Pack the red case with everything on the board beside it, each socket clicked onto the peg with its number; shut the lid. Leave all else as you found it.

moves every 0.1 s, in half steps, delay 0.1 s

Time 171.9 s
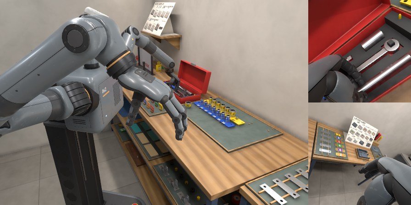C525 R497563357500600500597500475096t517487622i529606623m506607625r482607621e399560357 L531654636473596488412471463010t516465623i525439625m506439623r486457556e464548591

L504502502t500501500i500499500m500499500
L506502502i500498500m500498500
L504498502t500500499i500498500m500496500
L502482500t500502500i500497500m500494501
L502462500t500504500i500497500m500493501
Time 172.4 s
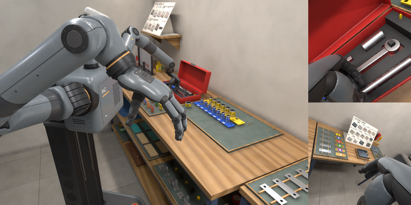C525 R497563357500600500597500475096t517487622i529606623m506607625r482607621e399560357 L532654636473596488412471463013t517467623i525437625m506438623r486457556e464548592

L500440498t500504500r500501502
L498426498t500504500m500499500r500501505
L498432500m500501501r500501505
L500450500r500501505
L502474500r500501505
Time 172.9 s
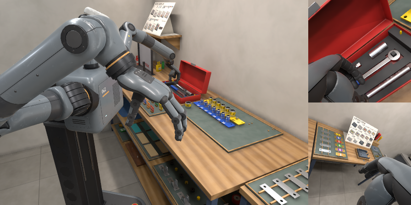C525 R497563356500600500597500475096t517487622i529606623m506607625r482607621e399560357 L532638636474596488412471463021t516472623i525434625m506433624r487458561e459542589

Lr500501504
Lr500501503
hold
Lr500500501
Le492504504
L500500502e484512510
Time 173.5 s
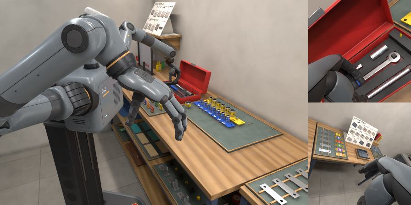C525 R497563357500600500597500475096t517487622i529606623m506607625r482607621e399560357 L532636636473596488412471463021t516472623i525434625m506434625r487460566e458541588

Le480516512
L498500500e480516510
Le480518510
Le480520510
L500500500e482520510
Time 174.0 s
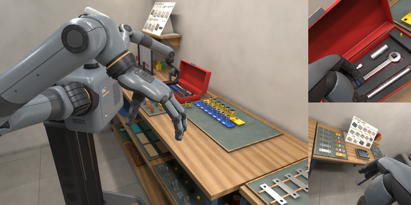C525 R497563357500600500597500475096t517487622i529606623m506607625r482607621e399560357 L532636636473596488412471463021t516472623i525434625m506434625r487460567e454545591

Le482520510
Le482522510
Le482526510
Le482526508
hold
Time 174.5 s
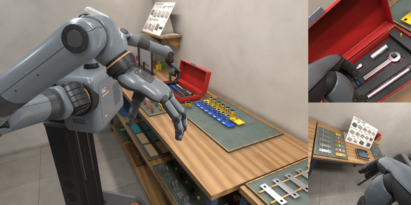C525 R497563357500600500597500475096t517487622i529606623m506607625r482607621e399560357 L532636636473596488412471463021t516472623i525434625m506434625r487460567e449551594

hold
hold
hold
L504482488i500499500e488504500
L508462472
L510438454
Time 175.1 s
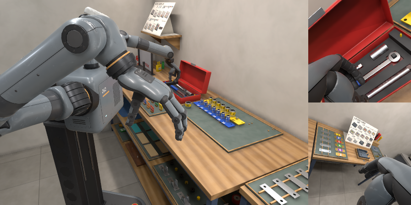C525 R497563357500600500597500475096t517487622i529606623m506607625r482607621e399560357 L532635635473596488412471463021t516472623i525434625m506434625r487460567e447553594

L512420444
L514408436
L516404432
L516404432
L516406432
